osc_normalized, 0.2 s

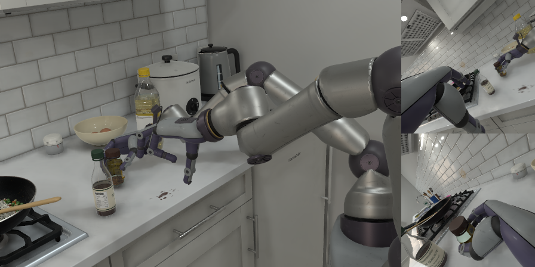R 718 -211 976, 15 92 -37, 98 -18 -5, 39, tips 14 22 137, 25 76 138, 6 79 138, -14 79 134. L 505 46 1097, 41 -14 -90, -86 28 -43, 100, tips 16 7 137, 28 -110 138, 6 -110 138, -11 -31 88. Camera 286 935 1505, 14 -92 -35, -99 -13 -7

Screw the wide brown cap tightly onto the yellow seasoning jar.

[0.009, -0.001, -0.066, 0.000, 0.000, 0.000, 0.54, 0.000, 0.000, 0.000, 0.000, 0.000, 0.000, 0.000, 0.000, 0.000, 0.000, 0.000, 0.000, 0.002, 0.007, -0.003, 0.000, 0.000, 0.000, -0.89, 0.000, 0.000, 0.000, 0.000, 0.000, 0.000, 0.000, 0.000, 0.000, 0.000, 0.000, 0.000]
